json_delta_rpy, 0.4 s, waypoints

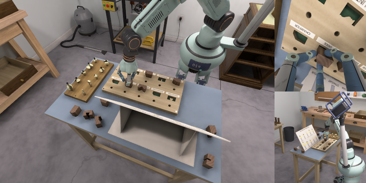R 453 -391 42, 10 -10 -99, -1 99 -10, 25, tips 0 -19 145, 19 10 146, -19 10 146. Base. Camera 912 -146 612, -57 -23 -79, -36 93 -1

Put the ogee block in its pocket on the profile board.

{"arm": {"position": {"x": -1.9, "y": 1.4, "z": -2.1}, "rotation": {"roll": -0.3, "pitch": 1.0, "yaw": 0.0}, "grip": 0.07, "thumb": {"thumb_x": 0.0, "thumb_y": 2.0, "thumb_z": -0.7}, "index": {"index_x": -7.0, "index_y": -1.0, "index_z": -2.0}, "middle": {"middle_x": 5.7, "middle_y": -2.0, "middle_z": -2.4}}, "base": {"forward": 0.0, "left": -0.1, "turn_left": 0.0}}
